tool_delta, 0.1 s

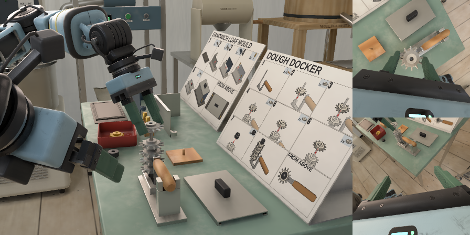R -128 198 412, 25 65 71, 93 4 -37, 110. L -59 289 785, 40 89 -22, -48 0 -88, 55. Camera 434, 0 33 94, 100 1 0

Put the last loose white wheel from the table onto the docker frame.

R500500500 L494500513500500500490
